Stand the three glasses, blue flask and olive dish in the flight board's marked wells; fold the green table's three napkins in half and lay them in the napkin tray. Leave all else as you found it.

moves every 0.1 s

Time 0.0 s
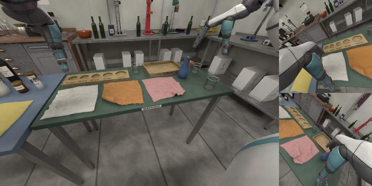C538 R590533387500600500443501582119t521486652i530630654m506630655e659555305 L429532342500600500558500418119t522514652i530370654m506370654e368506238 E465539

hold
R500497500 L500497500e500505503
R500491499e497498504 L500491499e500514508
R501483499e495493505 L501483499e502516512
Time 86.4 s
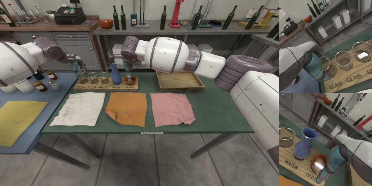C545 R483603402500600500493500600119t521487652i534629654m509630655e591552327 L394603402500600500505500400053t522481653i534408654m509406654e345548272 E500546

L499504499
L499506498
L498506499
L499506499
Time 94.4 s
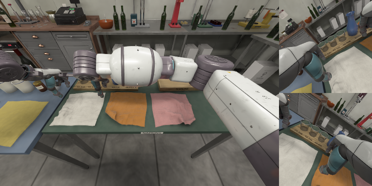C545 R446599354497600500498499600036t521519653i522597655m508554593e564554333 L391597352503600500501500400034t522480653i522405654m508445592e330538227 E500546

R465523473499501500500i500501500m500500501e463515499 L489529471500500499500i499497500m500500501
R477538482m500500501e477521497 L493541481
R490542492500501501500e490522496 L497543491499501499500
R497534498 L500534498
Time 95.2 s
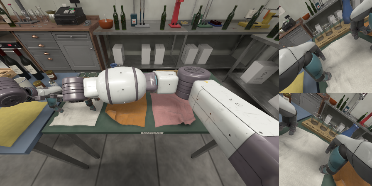C545 R435617345496600500499500600037t521518653i522598655m509554593e553565331 L388617342504600500501500400037t521482653i521403654m508445593e329537219 E500546

hold
hold
hold
R500500501 L500500501
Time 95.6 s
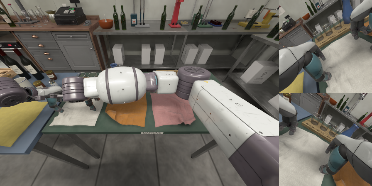C545 R435617345496600500499500600037t521518653i522598655m509554593e553565331 L388617342504600500501500400037t521482653i521403654m508445593e329537219 E500546

hold
hold
hold
R500504500 L499503499
R500509499499500500500 L497507497
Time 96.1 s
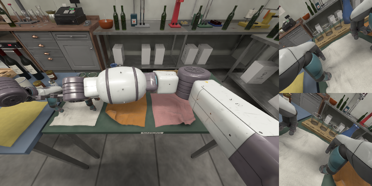C545 R435617345496600500499500600037t521518653i522598655m509554593e553565331 L388617343504600500501500400037t521482653i521403654m508445593e329538219 E500546

R500513498 L497511497
R500513499499500500500 L498512499
R500511500 L500511500
R500507500 L500507500
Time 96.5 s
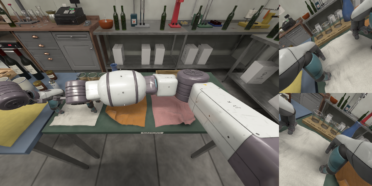C545 R435621345496600499500501600037t521518653i522597655m509554593e553568330 L387621342504600500501500400037t521482653i521403654m508445593e329538220 E500546

L500506499
R500505500 L500506500
R500504501499500499500 L500505500
R499504501500500499500
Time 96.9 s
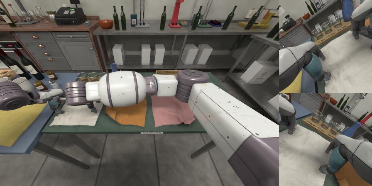C545 R435622345496600500499500600037t521518653i522598655m509554593e553568330 L387621342504600500501500400037t521481653i521402654m508445593e329538220 E500546

hold
R500504500 L500504500
Li501500501
Ri499501500 Lt501501501
Lt501501501
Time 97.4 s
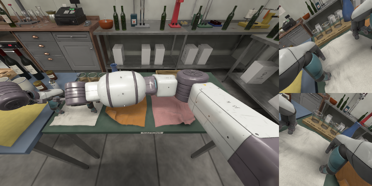C545 R435622345496600501499499600037t521518653i522598655m509554593e553568330 L387621342504600501501501400037t521481653i521403655m508446593e329538220 E500546

hold
Rt501501500 Li500501500
R500504501500499500500t500504500i500496500 L500505501499501500500t500497500i500504500
R500504501500497500500t500505500i500495500 L500504501499503500500t500495500i500505500
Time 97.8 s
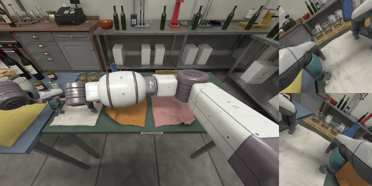C545 R435622345496600501498499600037t521518653i521597655m509554593e553568330 L387621342504600500500500400036t522481654i521403655m508446593e329538220 E500546

R500504501500495500500 L500504500499505500500i500505500
R500503501500494500500t499500500i501495500 L500504500499506500500t500495500i501506500
R500504501500494500500i501495500 L500504500499506500500t499495499
R501504501500494500500t499500500i501495500 L501504500500506500500t499495499i501506499
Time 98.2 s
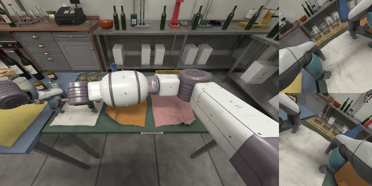C545 R435622345496600501491499600035t523518653i521594655m509554593e555567330 L387621342503600500493500400030t522476653i521405655m508446593e329538219 E500546

R501504500500494500500i501495500 L501504499500506500500t499495500i501507500
R500503500500494500500i501495500 L500504500499506500500t500496500
R500504500499494500500i500494500 L499504501499506500500i500505500
R500504500499494500500i500494500 L499504501499506499500t500495500i501507500
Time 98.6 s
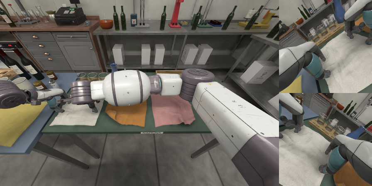C545 R435621345496600500483499599033t523519653i522591655m509554593e558567330 L386621343503600500485500401025t522473653i522409655m508446593e329538219 E500546

R500504500500494499500i501494500 L500504500499506500500
R499504499500494499500i501493500 L500504500500506500500t499495500i501507500
R499504499499494500500i501493500 L501504499500506500500t499495500i501508500
R500504500499494500500i501492500 L500504499499506500500t499495499i501508499
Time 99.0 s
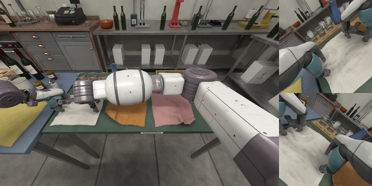C545 R435621346496600501476499597032t522518653i522588656m509554593e560566331 L387621342503600500477501403017t522468654i522414656m508446593e329537219 E500546

R500504500500494500500i501491499 L499504501499506500500t499495499i501508499
R500504499500494500500i501490499 L499504501499506500500t499495499i501509499
R500504499500494500500i501490499 L500504499499506500500t500497500i501507500
R500504500500494500500i501494500 L500504498499506500500t500498500i501508499
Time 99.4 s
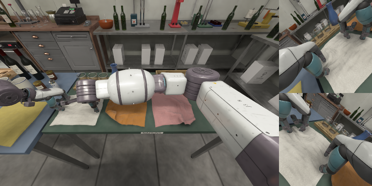C545 R435621345496600501468498595026t523519653i523578655m509554593e562566330 L386621343504600500469501405011t521463653i523417656m508446593e329538219 E500546

R501503501500494500500i501495500 L500505499499506500500t500498500i501509499
R501503501500494500500i501494500 L500505500499506500500t500497500i501510499
R500504501500494500500i501494500 L500504500499506500500
R500504500500494500500i500493500 L501504498499506500500t500497500i501509499
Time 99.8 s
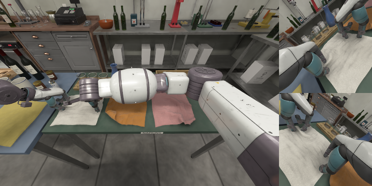C545 R435621346496600500461498592025t523519654i524574656m509554593e564565330 L386621343504600500462502408005t521460653i523423656m508446593e329538220 E500546

R500504499499494500500i501492500 L500505498499506500500t500497500i501510499
R500504499499494500500i501491499 L500504500499506500500t500497500i501509499
R500504499500494500500i502489498 L500504500499506500500t500497500i501510499
R500503500500494500500t499507500 L500505499499506500500t500497500i502510498
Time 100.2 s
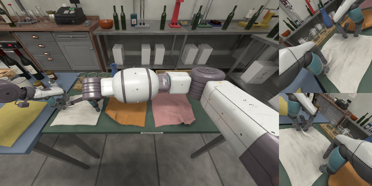C545 R435621345496600500453498588019t522520653i525564655m509554593e566565330 L386621344504600500455502411000t522456653i524428657m508445593e329538220 E500546

R501503501500494500500t499511499i501492498m500500498 L499504498499506500500t500497500i502510498
R500503501500494500500t499514498i501491497m500499496 L500504499499506500500t500497500i502510497
Rt499504500i500501501m500500501 L500504501499504500500t500496500
R500503502500498500500t499503500i500502501m500500502 Li500502499
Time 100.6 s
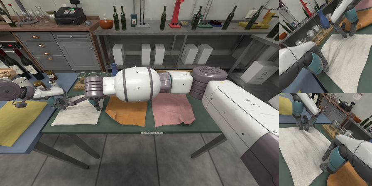C545 R435622345496600499448499585007t522528653i526557653m509554591e568564330 L386621343504600500449502414000t522455653i525435655m508445593e329538221 E500546

Rt500505500i500499500m500501501 L500504501500501500500t500498499i500504499
Rt499504500i500501500m500501500 Lt500493498i501509498m500500497
Rt499507500 Lt500490496i502513496m500501496
Rt499510500m500500501 Lt500489497
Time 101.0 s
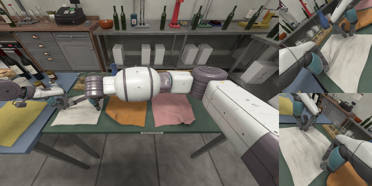C545 R435622345496600499447499585006t523529654i527556652m509555592e568564330 L386621344504600500449502414000t522455653i525436655m508446590e329539222 E500546

Rt499507499i499503501 Lt500487497i502512496m501500496
Rt499511498i500499500m500500498 Li502512496m501500496
R499503501t499507499i499503501m500499500 L500503500t500487496m500500496
Rt499510499i500499500m500500498 Lt500487496i502513495m500500496
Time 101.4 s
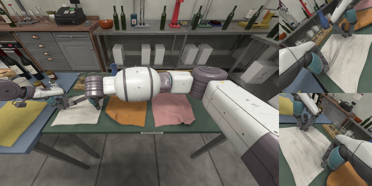C545 R435622345496600499447499585001t522534653i526557653m509554592e568564330 L386621343504600499449502414000t522454654i525435655m509446585e329539222 E500546

Rt500512498i501495498m500500496 Lm500500496
Rt501514497i501493497m500500496 Lm500500496
Rm500500496 Lm500500497
Rt501511497m500500496 Lt500487496m500499497
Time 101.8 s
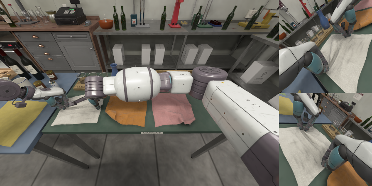C545 R435622345496600499447499585000t521538653i527553651m509554587e568564330 L386621343504600499449502414000t522454653i525435655m509446580e329539221 E500546

R500497501500501500500t501512497i501496498m500500496 L500498501500499500500t501486496i503515495
R500491501500503500500m500500496 L500492501500497500500m500498499
R499486501501507500500m500500496 L501487501500493500500i503516494
R499486499501512500500m500500496 L501486500500488500500t500485495
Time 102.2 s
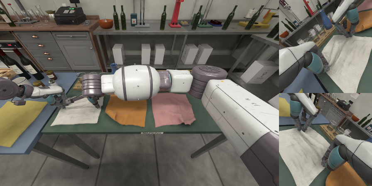C545 R435618345496600499453499588000t521539653i527553651m509555582e567563330 L387618343504600499455501411000t523454654i526435655m509444579e329538220 E500546

R499487499500516500500t501512497e485496502 L501487499500485500500
R499489499500517500500m500501498e483495502 L501488499500483500500
R499488500500518499500i500499500m500501498 L501488500500482501500
R499489500500518499500 L501489500499482501500
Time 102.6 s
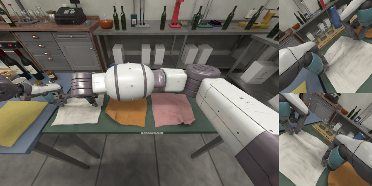C545 R435613345496600500476499597000t521540653i527554652m509555579e561562331 L387613343504600500478501403000t523453654i526435655m509444579e329536218 E500546

R499489500500517499500i500499499m500501499 L501488501500483500500
R499490500500516499500t501502500i499506502m500501498 L501489500500485500500
R499492500500513499500t501500500i499507502m500500501 L500491500500488500500
R499494500500509500500m500499504 L500494500500491500500
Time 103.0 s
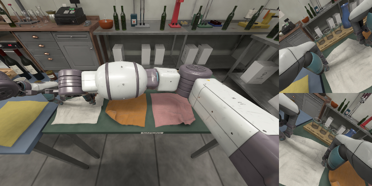C545 R435609345496600501497499600000t521540653i527557653m509556578e554563331 L387609343504600501498501400000t523453654i526435655m509444579e329536217 E500546

R500497500500505500500m500499506 L500497501500495501500
R500499500t501504499i500502501m500499505e496496501
Rt501509498i500497499m500500502
Rt502511497i501495498m500500498
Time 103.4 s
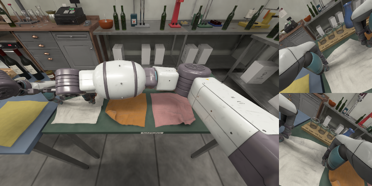C545 R435609345496600501500499600000t521542652i526558653m509555584e552562331 L387608344503600501500501400000t523453654i526435655m509444579e329536218 E500546

Rt501505498i500499499m500500496
Rt500499500i499504501
Rt500498500m501500500 L500500499
Ri500502501m500500503 L500501498
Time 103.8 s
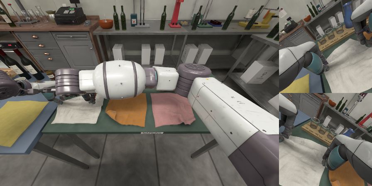C545 R435608345496600501500499600000t521542652i526562654m509555581e552562331 L387608343503600501500501400000t523453654i526435655m509444579e329536218 E500546

Rt501502499i501498499m500500504
Rt501507498i501492497m500500502
Rt501509498i501491497m500500498
Rt501507499i501494498m500500496
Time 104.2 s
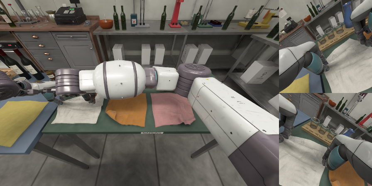C545 R435608345496600501500499600000t521544652i526559654m509555582e552562331 L387608343503600501500501400000t523453654i526435655m509444579e329536217 E500546

Rt500499500i500501500
Rt501498501i500503501m500501499
R500501500t500498500i499505501m500500501
R501508502t500494501i498513503m500500504
